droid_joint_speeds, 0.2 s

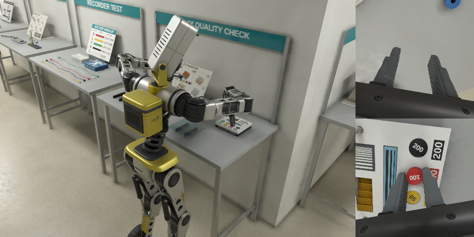R joints 81 17 -97 68 -103 84 -56, 536 -113 52, 5 -17 -98, -95 -33 1, 22. L joints 99 66 -110 98 -88 78 -12, 440 355 115, 0 0 -100, -69 -72 0, 42. Torso joints 475. Base. Camera -840 -981 984, 62 61 -49, 70 -71 0

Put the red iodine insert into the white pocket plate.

[0.00, 0.01, 0.00, 0.01, -0.01, -0.01, 0.01, 0.60, 0.00, 0.00, 0.00, 0.00, 0.00, 0.00, 0.00, 0.59, 0.000, 0.000, 0.000, 0.00]
